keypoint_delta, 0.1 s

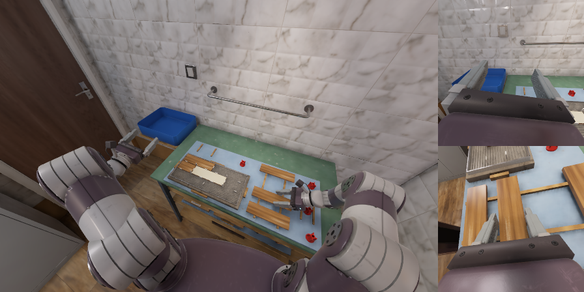R 297 706 345, -70 63 33, 43 1 90, 57. L -327 424 492, 34 -7 94, 92 21 -32, 94. Base. Camera 757, 0 70 72, 100 0 0

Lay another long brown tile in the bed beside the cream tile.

R492465505503500509494500491 L500500500499500499499500499 B500500500
